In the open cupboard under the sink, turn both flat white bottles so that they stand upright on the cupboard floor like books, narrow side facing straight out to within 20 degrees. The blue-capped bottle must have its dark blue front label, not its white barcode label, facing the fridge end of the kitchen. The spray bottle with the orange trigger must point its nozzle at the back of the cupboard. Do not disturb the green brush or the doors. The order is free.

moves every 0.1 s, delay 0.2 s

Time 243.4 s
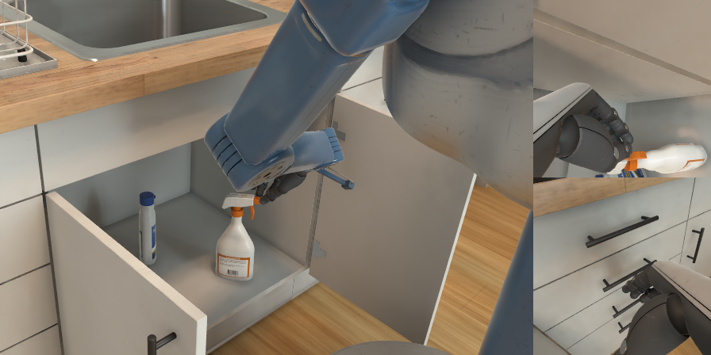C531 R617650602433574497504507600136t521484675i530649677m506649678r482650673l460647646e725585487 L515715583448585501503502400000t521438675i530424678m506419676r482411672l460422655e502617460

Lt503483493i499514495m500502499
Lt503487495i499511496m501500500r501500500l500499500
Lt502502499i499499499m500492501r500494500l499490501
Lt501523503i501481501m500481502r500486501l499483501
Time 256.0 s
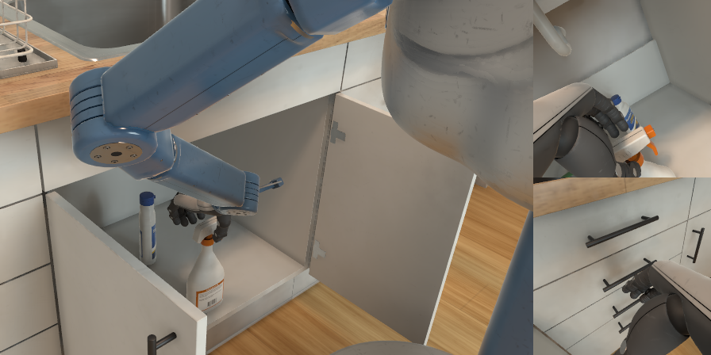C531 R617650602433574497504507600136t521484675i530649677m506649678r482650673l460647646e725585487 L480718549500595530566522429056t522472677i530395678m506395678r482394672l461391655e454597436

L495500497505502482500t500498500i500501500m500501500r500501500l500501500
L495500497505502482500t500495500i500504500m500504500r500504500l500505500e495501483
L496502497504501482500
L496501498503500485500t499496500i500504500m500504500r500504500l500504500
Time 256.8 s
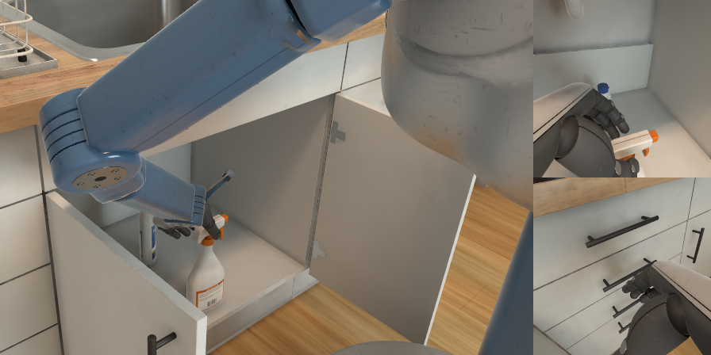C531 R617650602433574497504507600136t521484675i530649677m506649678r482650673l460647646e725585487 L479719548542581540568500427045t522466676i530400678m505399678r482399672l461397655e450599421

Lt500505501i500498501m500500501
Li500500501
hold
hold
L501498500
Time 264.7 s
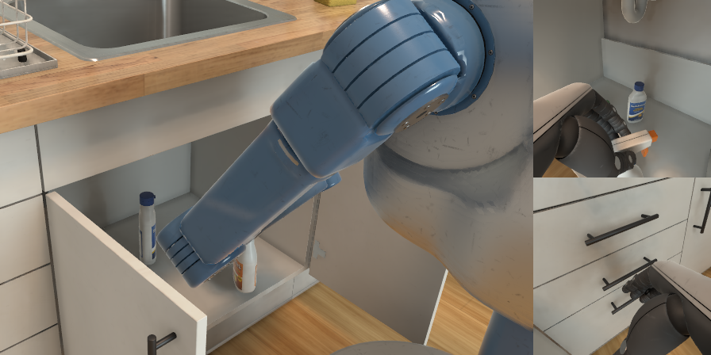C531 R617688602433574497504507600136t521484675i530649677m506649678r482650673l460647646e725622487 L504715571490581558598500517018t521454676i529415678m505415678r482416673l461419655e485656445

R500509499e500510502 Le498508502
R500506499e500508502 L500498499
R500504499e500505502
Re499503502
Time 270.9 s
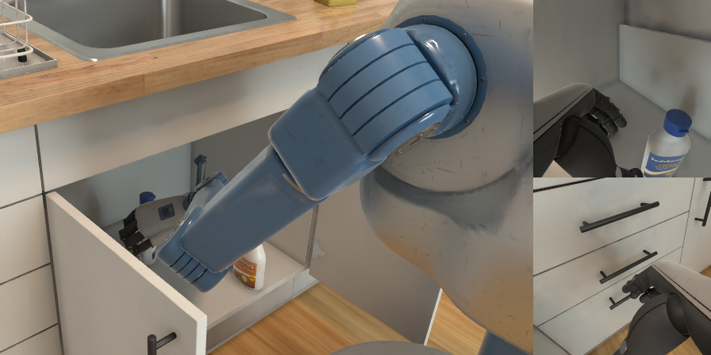C531 R617694602433574497504507600136t521484675i530649677m506649678r482650673l460647646e725629487 L441743575477583552592500540076t521482676i530385678m505385678r482384672l461381655e484660449

hold
hold
L500499500
L500499501
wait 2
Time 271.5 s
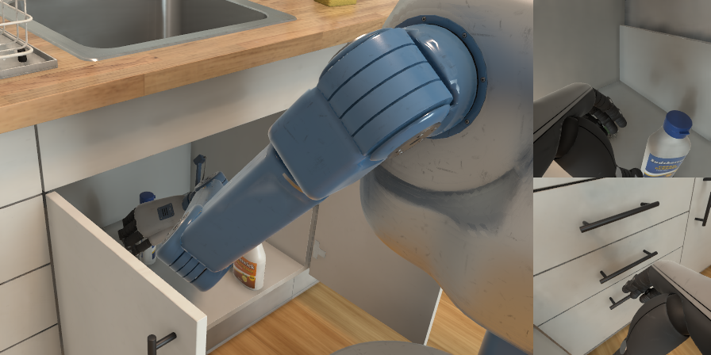C531 R617694602433574497504507600136t521484675i530649677m506649678r482650673l460647646e725629487 L440743575477582552592500540076t521482676i530385678m505385678r482384672l461381655e485660449

hold
L498501507500503499500
L495503516500506499500
L492505524499508500500
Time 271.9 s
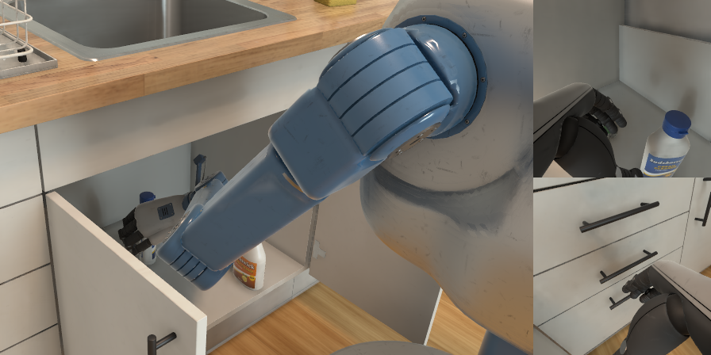C531 R617694602433574497504507600136t521484675i530649677m506649678r482650673l460647646e725629487 L440743576477582552592500540076t521482676i530385678m505385678r482384672l461381655e485660449

L491505528499508500500t500497500i500502500m500502500r500502500l500501500
L491504528500505500500t500494500i500505500m500505500r500505500l500504500
L493504525500502500500m500505500e511480538
L495504520500501500500t500496500i500505500m500504500r500504500l500504500e511479536
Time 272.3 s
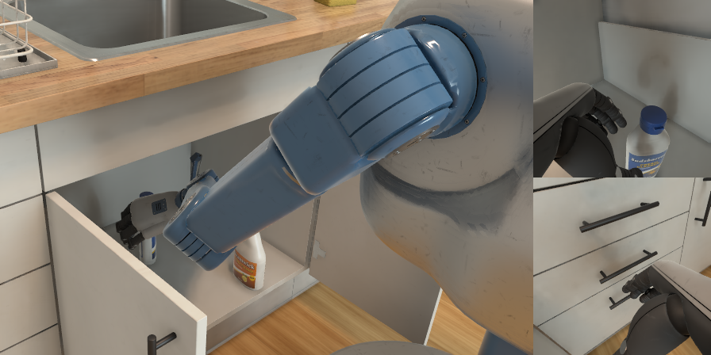C531 R617695602433574497504507600136t521484675i530649677m506649678r482650673l460647646e725629487 L437746587484583553596500529074t521481676i530386678m505386678r482385672l461381655e486656457

L495500514t500494500l500503500e511481530
L497499506t500501500i500501500l500500499e508489518
L499498501t500498500i500502500m500502500l500502500
Lt500502500i501500500m500501500l500501500
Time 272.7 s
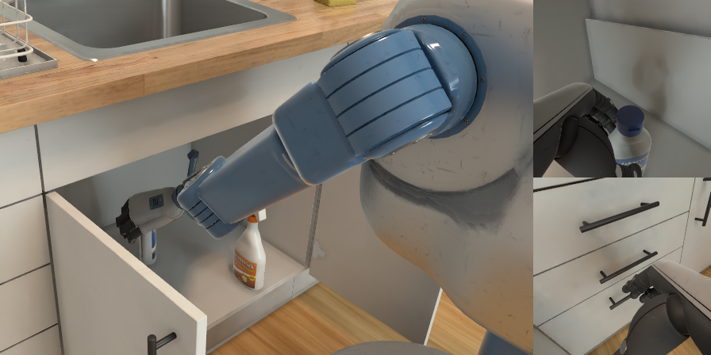C531 R617694602433574497504507600136t521484675i530649677m506649678r482650673l460647646e725629487 L435748595485583554596500528062t522474676i530391678m505391678r482390672l461387655e490648471

Lt500499500i500501500m500502500r500502500l500503500
Lt500496500i500504500m500505500r500505500l500505500
Li500505500l500505500
Lt500496500i500505500m500505500r500505500l500505500
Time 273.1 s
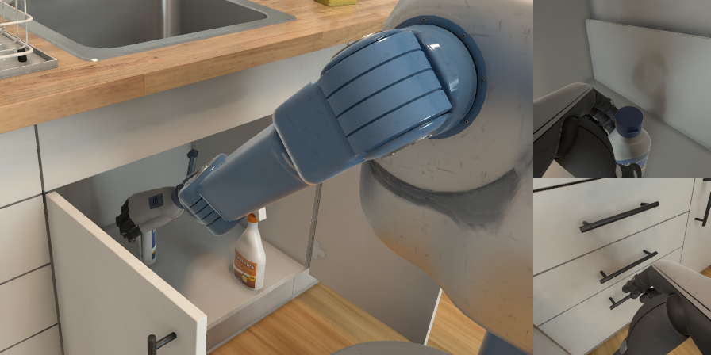C531 R617694602433574497504507600136t521484675i530649677m506649678r482650673l460647646e725629487 L435748595485583553596500528061t522475676i530392678m505392678r482391673l461389655e491647472

Lt500497500i500505500m500505500r500505500l500505500
Lt500497500i500505500m500505500r500505500l500505500
Lt500496500i500505500m500505500r500505500l500505500
Lt500496500i500505500m500505500r500505500l500505500
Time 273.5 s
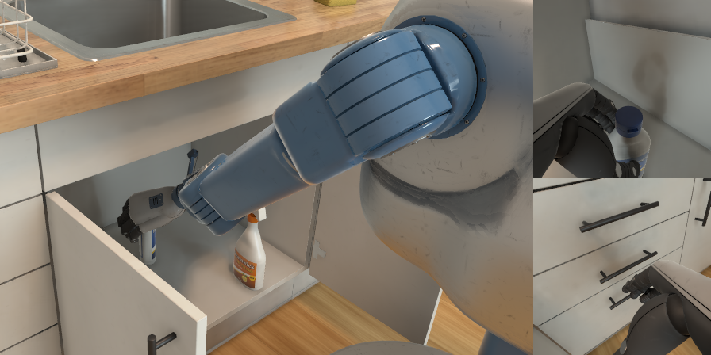C531 R617694602433574497504507600136t521484675i530649677m506649678r482650673l460647646e725629487 L435748595485583553596500528050t522470676i530399678m505399678r482398673l461395655e491647472

Lt500496500i500505500m500506500r500505500l500505500
Lt499501500i500505500m500500499r500505500l500505500
Lt500489498i500505499m500503499r500505500l500505500
Lt501476494i500510497m501506497
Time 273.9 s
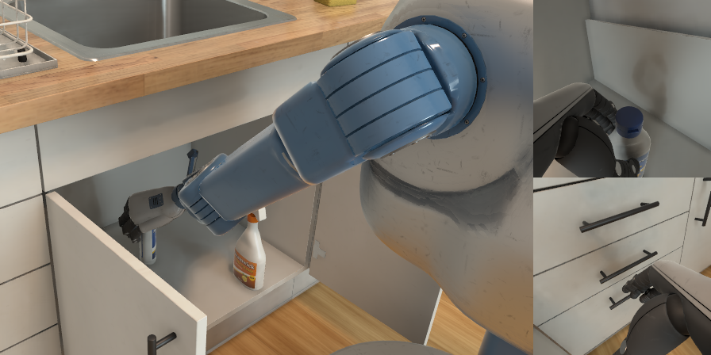C531 R617694602433574497504507600136t521484675i530649677m506649678r482650673l460647646e725629487 L435748595485583553596500528042t522468677i530404678m505404679r482404673l460402655e491647472

Lt503466490i499514495m501509497
L500496499t503469491i499515495
L500492499t503469492i499517496m500511497r500502500l501501500e495497500
L500488500t503470492e491496498
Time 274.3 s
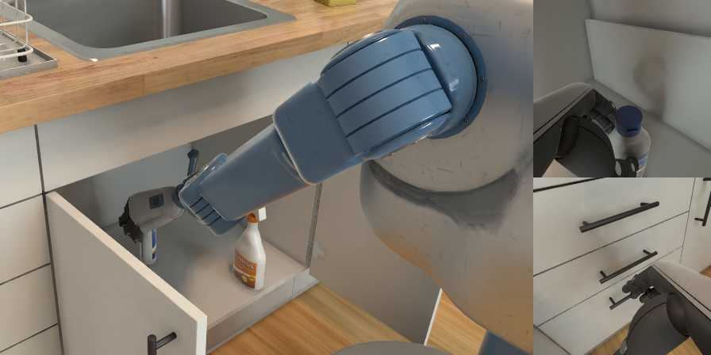C531 R617695602433574497504507600136t521484675i530649677m506649678r482650673l460647646e725629487 L435748595485583553596500528039t522464676i530404678m506403678r482408673l460406655e491647472

L500486501i499518495m500512496e489496497
L500490499r500504499
L499493498
hold
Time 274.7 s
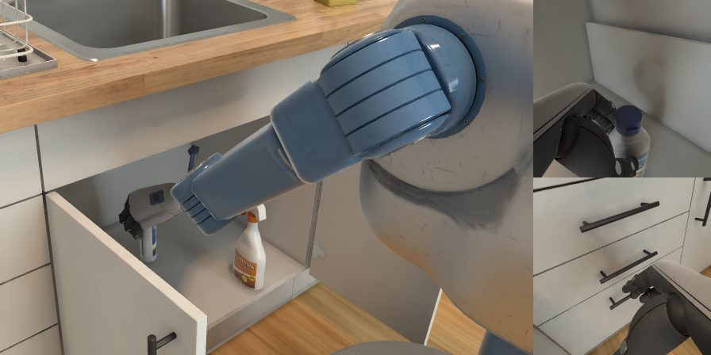C531 R617695602433574497504507600136t521484675i530649677m506649678r482650673l460647646e725629487 L435745595484583553596500528039t522464676i529404678m505403678r482409673l461407655e487647471

hold
L509492495e493502494
L520488491501501500500e487506483
L530483485501502500500e483512473
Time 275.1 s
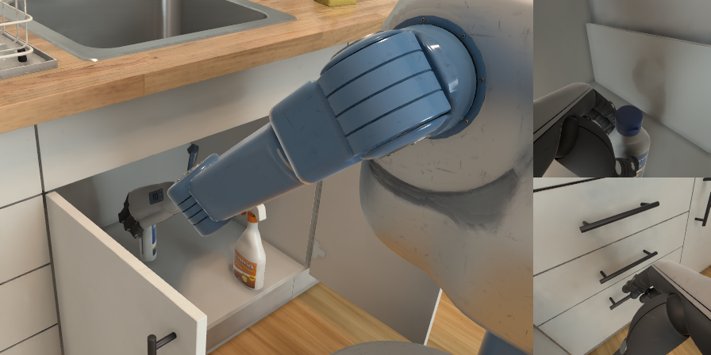C531 R617694602433574497504507600136t521484675i530649677m506649678r482650673l460647646e725629487 L435744594485583553596500528039t522464676i529404678m505404678r482410672l461407655e486647470

L537481482e486513470
L542478480500502499500e489514472
L544476481e492511476
L543476480e494510479
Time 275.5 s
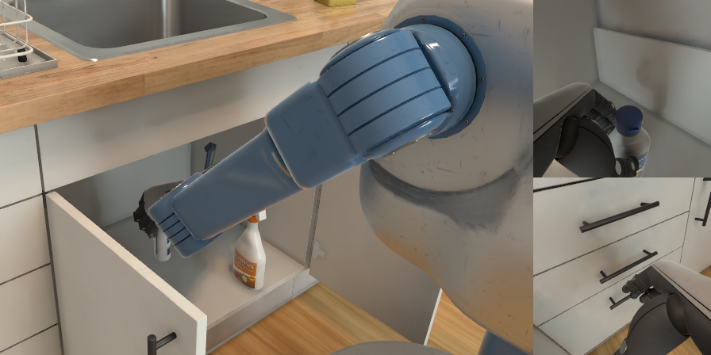C531 R617694602433574497504507600136t521484675i530649677m506649678r482650673l460647646e725629487 L449738588485583554596500527039t522464676i529404678m505404678r482410672l461407655e480651459

L541476481501501500500e497508483
L535480483e500507488
L527485488e501505492
L515491493t501470491i500518495m501511497e501503497
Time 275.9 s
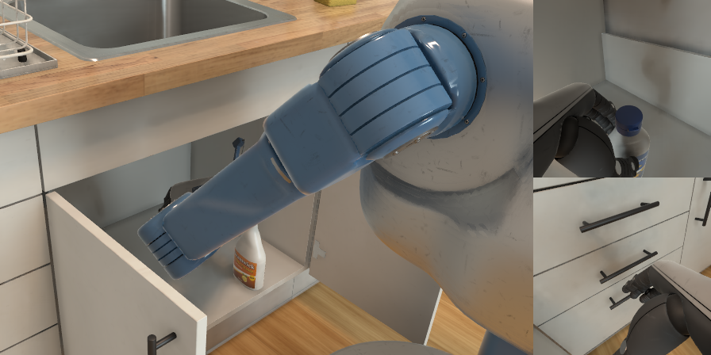C531 R617694602433574497504507600136t521484675i530649677m506649678r482650673l460647646e725629487 L466729580485583554597500526039t522464676i529404678m505404678r482410672l461407655e477655449

Le500501500
hold
hold
hold
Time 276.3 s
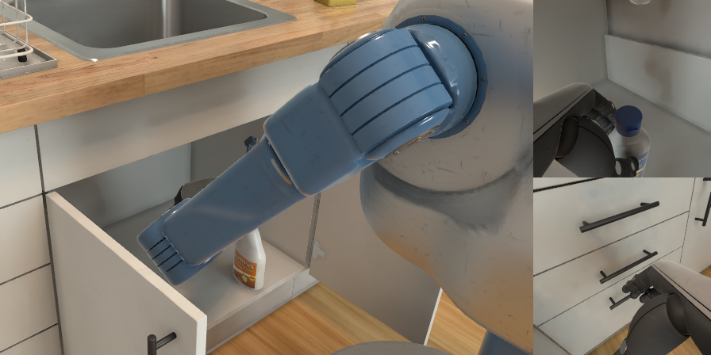C531 R617695602433574497504507600136t521484675i530649677m506649678r482650673l460647646e725629487 L471726577486583554597500526039t522464676i530404678m505404678r482410672l461407655e477656447

R500498499 L500497499
R500496499
R500493499e500495502 Le502495501
R500491499e499492502 Le503492502
R500489499e499490502 Le504491502
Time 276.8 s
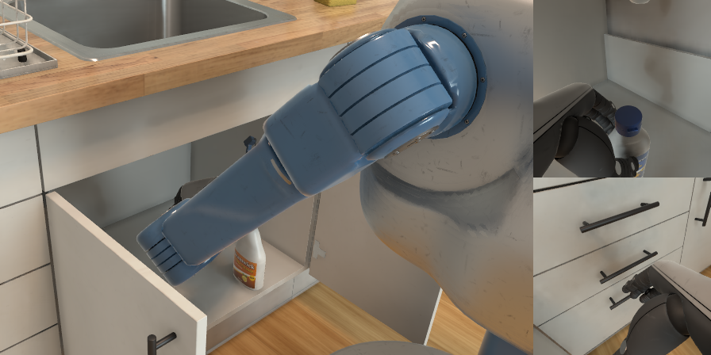C531 R617694602433574497504507600136t521484675i530649677m506649678r482650673l460647646e725629487 L471727577486583554597500525039t522464676i530404678m505404678r482410672l461407655e477656447

R500488499e499490502 Le505491502
R500485499e500487502 L501497499e506489502
R500484499e500485502 Le506487503
R501483499e500484502 Le507486503
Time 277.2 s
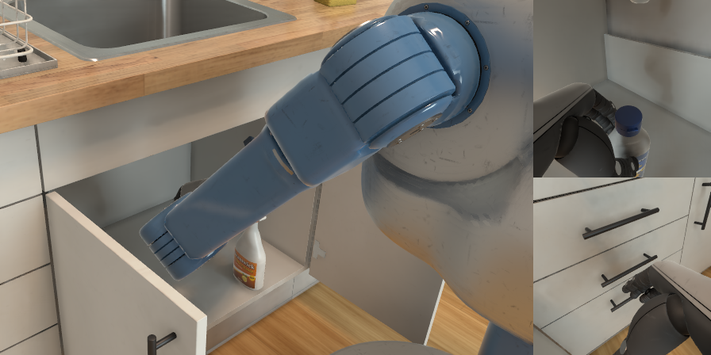C531 R617690602433574497504507600136t521484675i530649677m506649678r482650673l460647646e725625487 L471727577486583554597500525039t522464676i530404678m505404678r482410672l461407655e478653447

R500481499e499483502 Le508485503
R500479499e499482502 Le508484503
R500478499e500481502 L500498498e509483504
R500477499e500479502 Le509482505
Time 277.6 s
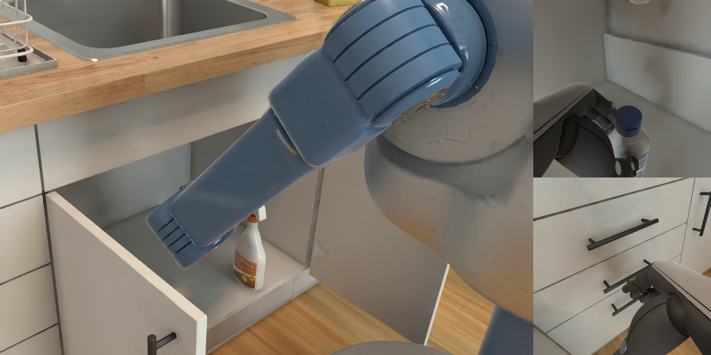C531 R617683602433574497504507600136t521484675i530649677m506649678r482650673l460647646e725618487 L471727578486583554597500525039t522464676i530404678m505404678r482410672l461407655e481647448

R500476499e500479503 Le510481505
R500476499e500479502 Le510481505
R500476499e500479502 Le511482505
R500475499e500479503 Le511482506
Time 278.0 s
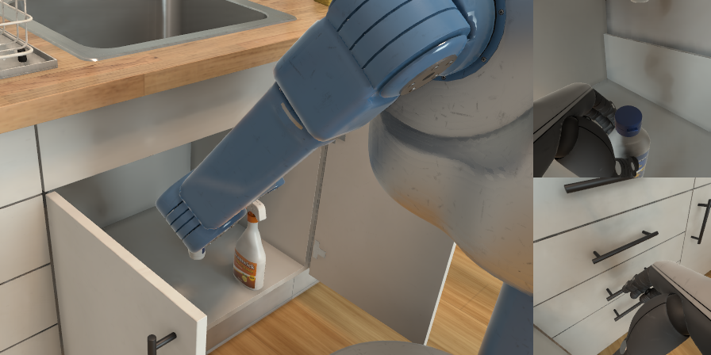C531 R617674602433574497504507600136t521484675i530649677m506649678r482650673l460647646e725609487 L471727578486583554597500525039t522464676i530404678m505404678r482410672l461407655e485640450

R500475500e500479503 Le511482507
R500476499e500479503 Le511481507
R500477499e500479502 Le512481508
R500477499e500479502 Le513481508
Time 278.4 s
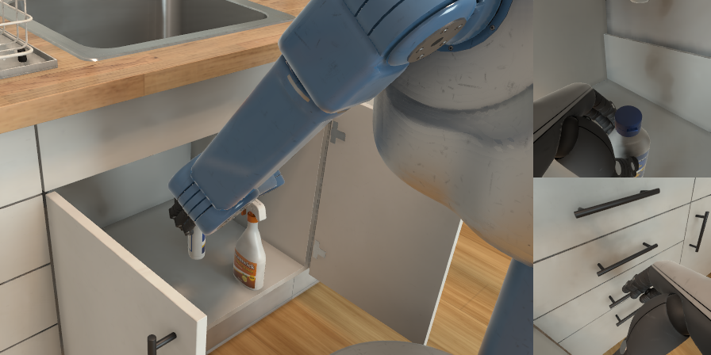C531 R617664602433574497504507600136t521484675i530649677m506649678r482650673l460647646e725600487 L471727578486583554597500525039t522464676i530404678m505404678r482410672l461407655e489632452

R501479499e500480502 L500496498e513480509
R500479499e500480502 Le514480510
R500480499e499480502 Le515479511
R500481499e499481502 L500496498e517478512
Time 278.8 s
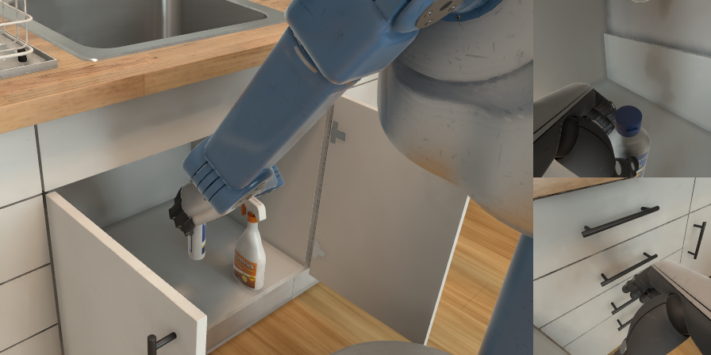C531 R617655602433574497504507600136t521484675i530649677m506649678r482650673l460647646e725591487 L471727578486583554597500525039t522464676i530404678m505403678r482410672l461407655e495624455

R500483499e499481502 Le519477514
R500484499e499483502 Le517480513
R500485499e500486502 L501496498e515484511
R500487498e500490502 L501496498e512487510
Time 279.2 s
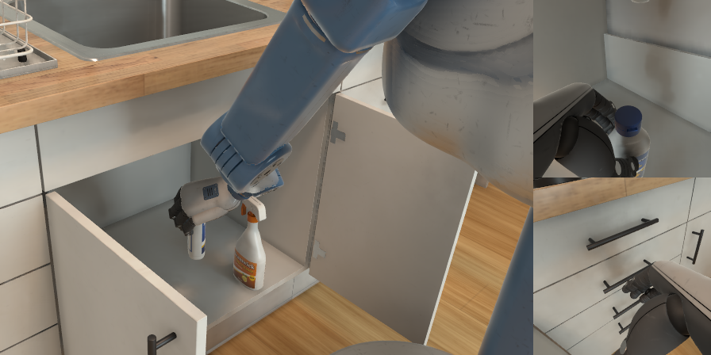C531 R617648602433574497504507600136t521484675i530649677m506649678r482650673l460647646e725582487 L471727578486583554597500525039t522464676i530404678m505403678r482410672l461407655e502615460

R500489498e500491502 Le511489509
R500491499e500494502 Le512490510
R500493499e500496503
Re500498503
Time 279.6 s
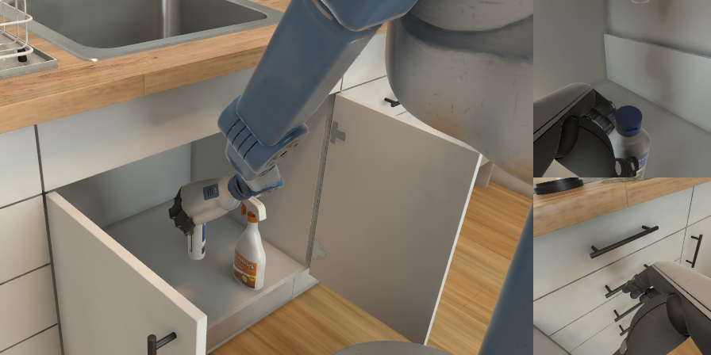C531 R617643602433574497504507600136t521484675i530649677m506649678r482650673l460647646e725577486 L471727578486583554597500525039t522464676i530404678m505403678r482410672l461407655e507609464

hold
hold
hold
L501503491500504500500
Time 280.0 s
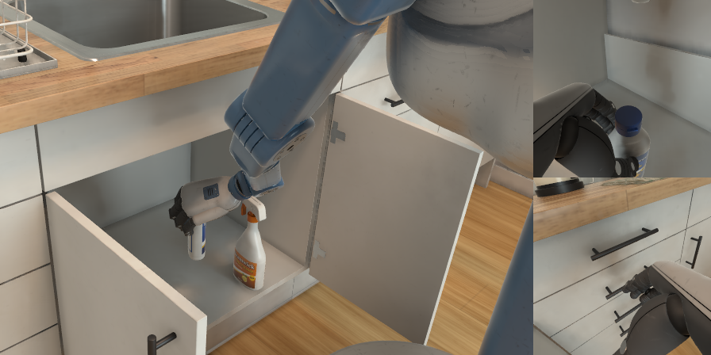C531 R617642602433574497504507600136t521484675i530649677m506649678r482650673l460647646e725576487 L471727577486583554597500525039t522464676i530404678m505403678r482410672l461407655e509607465

L502510481500509500500
L503520468500514500500
L504524463501518500500
L503525460501520499500
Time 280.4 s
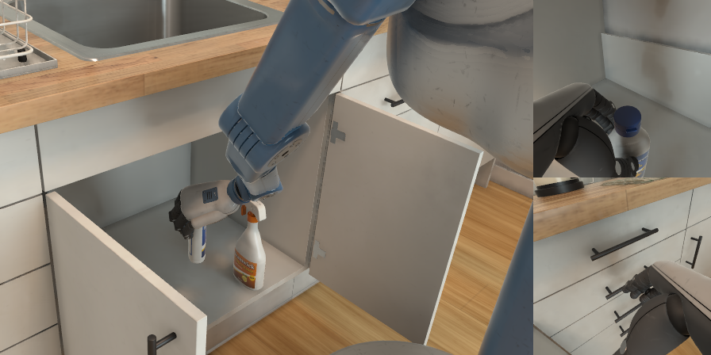C531 R617642602433574497504507600136t521484675i530649677m506649678r482650673l460647646e725576487 L472729574489583554598500520039t522464676i530404678m505403679r482410672l461407655e506610461

L501521462501521499500e475512455
L497513466501520499500e478510455
L495508469501520499500e477507458
L492503472501520500500e477503461
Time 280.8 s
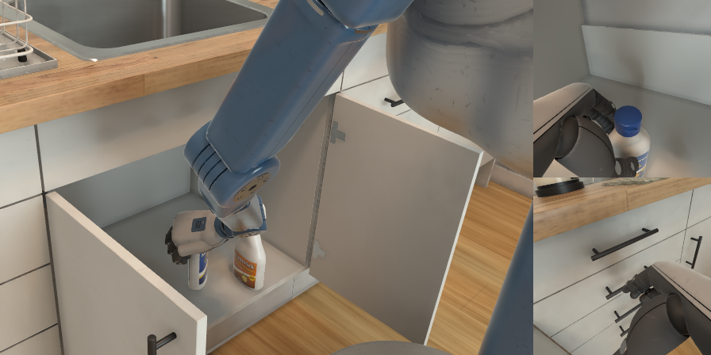C531 R617642602433574497504507600136t521484675i530649677m506649678r482650673l460647646e725576487 L474740560504583555600500493039t521464676i530404678m505403679r482410672l461407655e495615442

L491502473501520500500e482502464
L491501475501519499500e487503469
L493502478501516499500e493504476
L496504485501511499500e502506487
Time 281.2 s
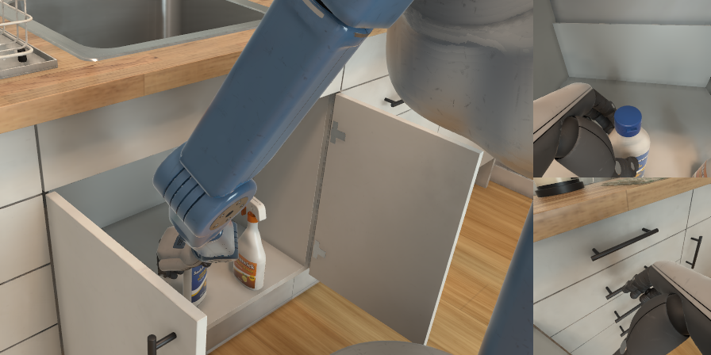C531 R617642602433574497504507600136t521484675i530649677m506649678r482650673l460647646e725576487 L472744548519583552594500465039t521464676i530404678m505403679r482411672l461407655e487617426

L497505491501505500500e509507496
L499505496500502500500e513507501
L500503498e513507501
L500500498e508505501
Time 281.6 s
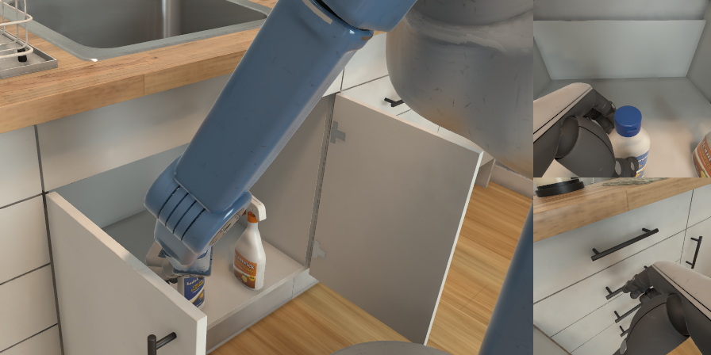C531 R617642602433574497504507600136t521484675i530649677m506649678r482650673l460647646e725576487 L471746541529583548586500449039t521464676i530404678m505403679r482411672l461407655e487618420

L500500498t502477494i500514496m501509497e502502501
Lt500492498i500505499m500503499r500501500e501501501
L500499499t499500500i500499500m500499500r500499500
Lt499500500l500499500
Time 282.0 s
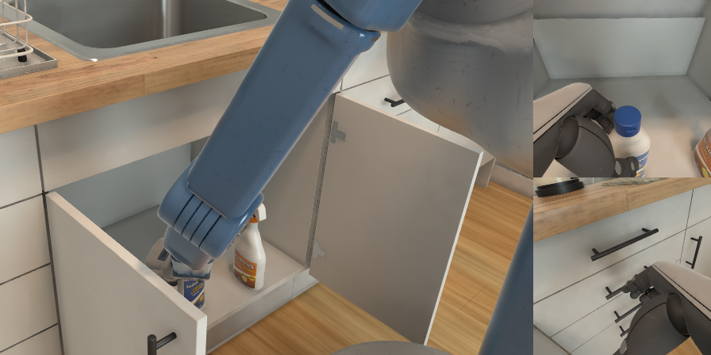C531 R617642602433574497504507600136t521484675i530649677m506649678r482650673l460647646e725576487 L471748541529583547586500449039t522464676i530404678m506403679r482411672l461407655e490620420

L500497499t499500500i500499500m500499500r500498500l500498500e503502497
Li500499500m500499500r500498500e503502498
Lt500502500i500497500m500497500r500496500l500496500
Lt500506500i500494500m500494500r500491500l500491500
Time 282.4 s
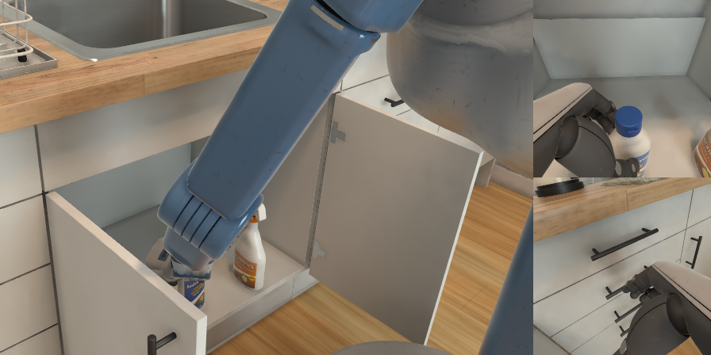C531 R617642602433574497504507600136t521484675i530649677m506649678r482650673l460647646e725576487 L470747541529583547586500449043t522467677i530402678m505402679r482410672l461406655e491620419

Lt500509500i500491500m500491500r500486500l500485500
Lt500510500i500490500m500490500r500485500l500485500
Lt500510500i500490500m500490499r500485500l500487500
Lt500507500i500492500m500492499r500489500l500491500
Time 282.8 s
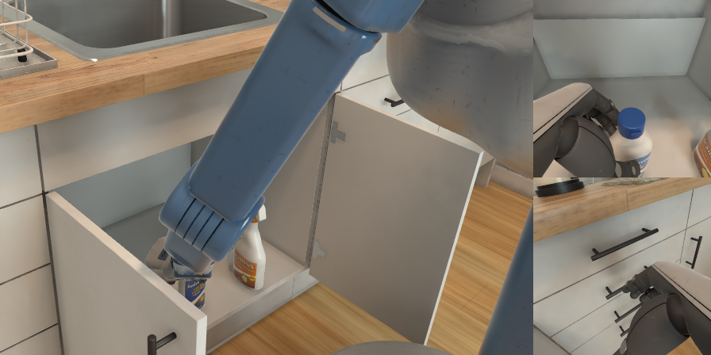C531 R617642602433574497504507600136t521484675i530649677m506649678r482650673l460647646e725576487 L471747541529583548586500449055t521472677i530396678m505396679r482400672l461396655e491620419

hold
hold
L500496501498501503500
L501493503494502506500
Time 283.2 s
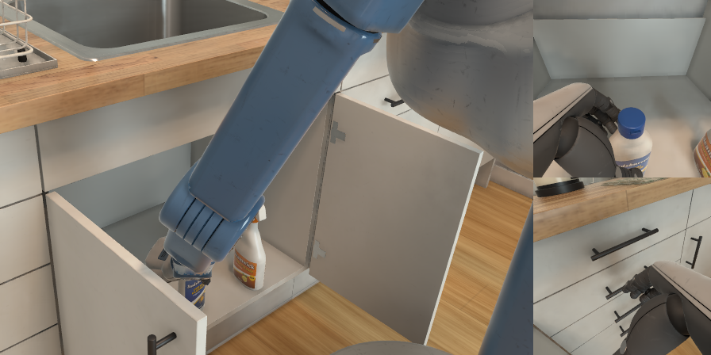C531 R617642602433574497504507600136t521484675i530649677m506649678r482650673l460647646e725576487 L471747541529583548586500449075t521482677i530385678m505385678r482384672l461382655e491620419

L502491504491503510500
L503491503488504512500
L504492503486505513500e479485519
L503493503485505512500e484486523
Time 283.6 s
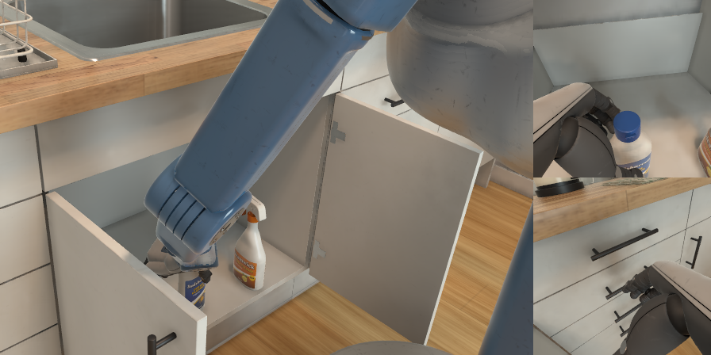C531 R617642602433574497504507600136t521484675i530649677m506649678r482650673l460647646e725576487 L470745542522588541585503447076t521482677i530385678m505385678r482384672l461382655e485617420

L504495503484505512500e492489526
L504496504484505511500e500491528
L505497505484505511500e506493530
L503498505484504512500e510495532
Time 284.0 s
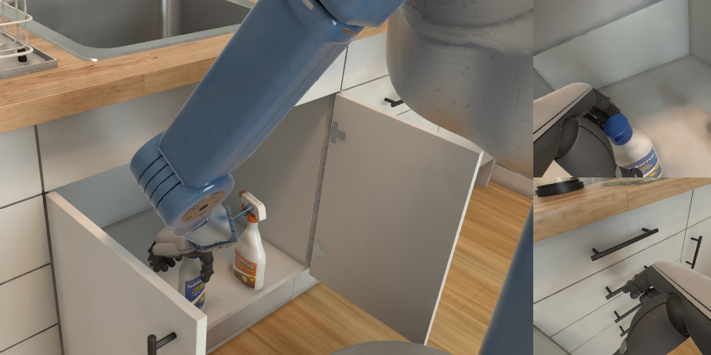C531 R617642602433574497504507600136t521484675i530649677m506649678r482650673l460647646e725576487 L471744542507597522581508441076t521482677i530385678m505384678r482384672l461382655e479613428

L504500505484504511500e516497534
L504502505484504511500t500495500i500502500m500502500r500502500l500501500e522497536
L504504504483504510500i500505500m500505500r500505500l500504500
L504505505484504509500t500498500i500501500m501500500l500504500
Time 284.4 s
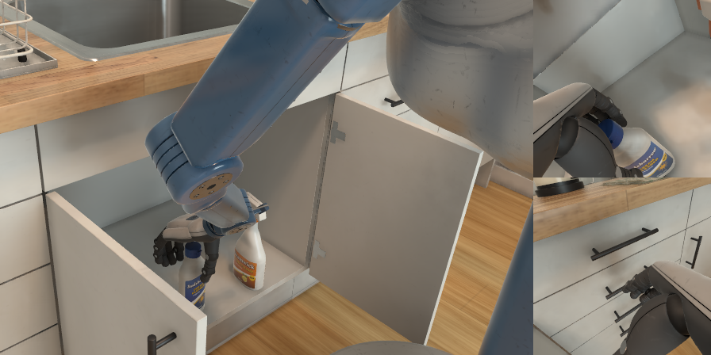C531 R617642602433574497504507600136t521484675i530649677m506649678r482650673l460647646e725576487 L472744542491600500576507435076t521482677i530385678m505384678r482384672l461382655e483611440

L503503504487504508500t500493500i500503500m500501500
L503503503490503507500t500499500m500501500l499500500
L501501501494502504500t500497500i500503500m500502500l500501500
L501499500t500503500i500501500m500502500
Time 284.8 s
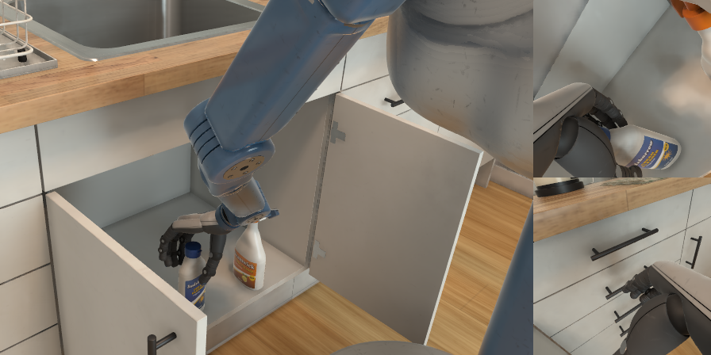C531 R617642602433574497504507600136t521484675i530649677m506649678r482650673l460647646e725576487 L472746543478595479571501430069t521477677i530388678m506386678r482388672l461385655e495610454

Lt500502500
Lm500501500
Lt500498500i500503500m500502500r500502500l500501500
Lt500495500i500506500m500505500r500505500l500504500
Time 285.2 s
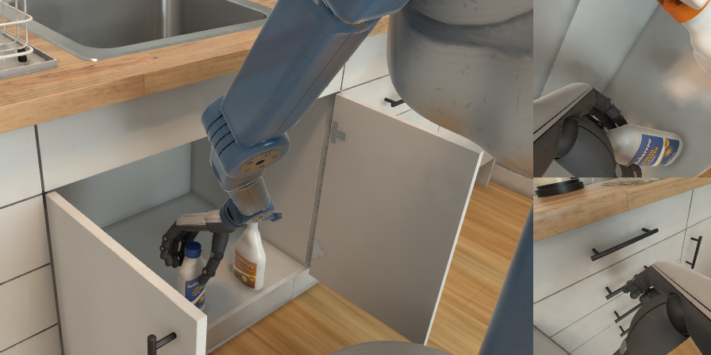C531 R617642602433574497504507600136t521484675i530649677m506649678r482650673l460647646e725576487 L472747543474593474570500429066t521477677i530390678m506389678r482389672l461386655e500609457

Lm500505500l500504500
Lt500495500i500506500m500505500r500505500l500504500
Lt500496500i500506500m500505500r500505500l500504500
Lt500496500i500506500m500505500r500505500l500504500
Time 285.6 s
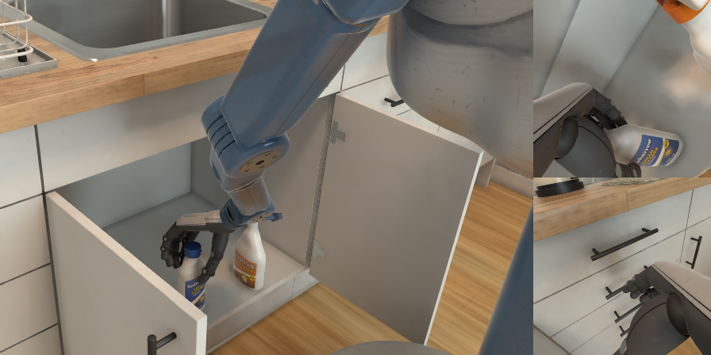C531 R617642602433574497504507600136t521484675i530649677m506649678r482650673l460647646e725576487 L473747543474593474570500429058t521473677i530395678m506393678r482393672l461390655e500609458

Lt500496500i500506500m500505500r500505500l500504500
Lt500496500i500502500m500505500r500505500l500504500
Lt500495500m500505500r500505500l500505500
Lt500501500m500505500r500505500l500505500
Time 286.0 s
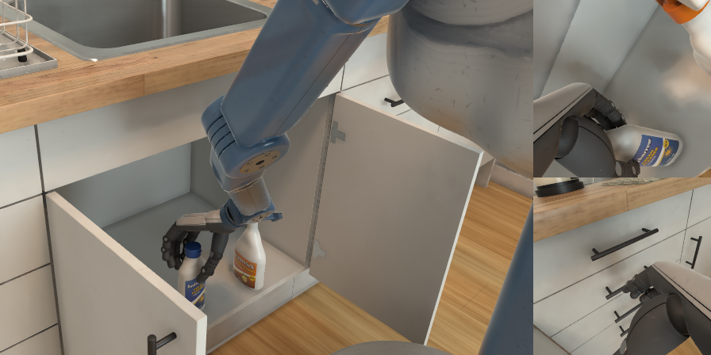C531 R617642602433574497504507600136t521484675i530649677m506649678r482650673l460647646e725576487 L472747543474593474570500429047t521469677i530401679m506399678r482399672l461394655e500609458

Lm500505500r500505500l500505500
Lm500505500r500505500l500505500
Lt500491499i500506499m500501500r500504500l500506500
Lt501478495i499511497m500503498
